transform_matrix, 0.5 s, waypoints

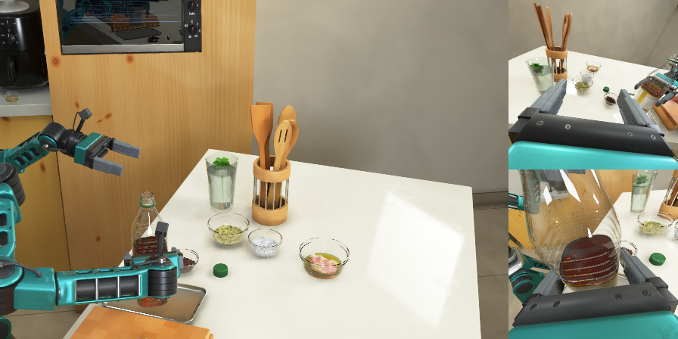R 222 -501 1013, 60 71 -37, 76 -65 0, 94. L 393 -261 1113, 34 -93 -17, -94 -34 0, 94. Camera -664 -1375 1877, 73 50 -46, 58 -82 3
right matrix: 0.241 0.764 0.599 0.222 0.286 -0.645 0.708 -0.501 0.927 0.000 -0.374 1.013; gripper: 0.094
left matrix: 0.061 -0.940 0.337 0.393 -0.162 -0.342 -0.926 -0.261 0.985 0.002 -0.173 1.113; gripper: 0.094

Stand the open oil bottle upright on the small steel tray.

right matrix: 0.241 0.764 0.599 0.206 0.284 -0.645 0.709 -0.519 0.928 -0.001 -0.372 1.022
left matrix: 0.061 -0.940 0.337 0.394 -0.162 -0.342 -0.926 -0.261 0.985 0.002 -0.173 1.113
